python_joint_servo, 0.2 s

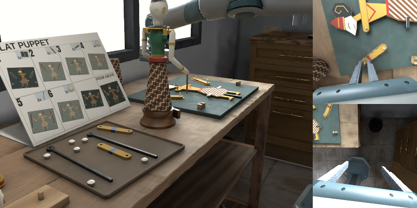R joints 107 33 -79 129 -67 97 -82, 416 -112 286, 0 0 -100, 0 -100 0, 128. L joints 92 47 -112 54 103 -75 -77, 716 539 40, 0 0 -100, -99 -13 0, 18. Torso joints 616. Base. Camera -39 1412 365, 62 -72 -31, -76 -66 0
right.servo_j([1.862, 0.579, -1.379, 2.243, -1.161, 1.686, -1.429])
right.gripper.move(0.128)
left.servo_j([1.614, 0.826, -1.950, 0.948, 1.800, -1.304, -1.350])
left.gripper.move(0.018)
torso.move(0.616)
base.move(0.000, 0.000, 0.000)

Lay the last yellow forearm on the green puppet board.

left.servo_j([1.614, 0.827, -1.950, 0.951, 1.800, -1.304, -1.348])
left.gripper.move(0.033)
